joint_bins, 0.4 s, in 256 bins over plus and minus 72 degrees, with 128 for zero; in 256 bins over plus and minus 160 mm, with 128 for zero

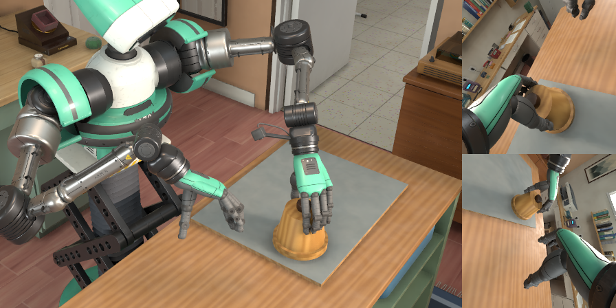R joints 68 50 -36 112 72 -83 -20, 519 -177 1039, 30 -17 -94, 49 87 1, 93, tips 15 -8 124, 21 98 127, 4 102 125, -12 102 122, -27 100 104. L joints 116 37 -106 93 88 -49 26, 575 59 973, 0 0 -100, -84 55 0, 84, tips 16 2 125, 20 -96 126, 4 -97 125, -12 -92 122, -27 -93 107. Torso joints 209. Base. Camera 1216 -887 1877, -56 62 -55, 73 69 3

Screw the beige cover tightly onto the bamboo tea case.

128 128 128 128 128 128 128 250 128 128 128 128 128 128 128 128 128 128 128 128 128 128 128 108 121 153 96 174 103 20 183 128 128 128 128 128 128 128 128 128 127 129 128 128 128 128 128 128 128 128
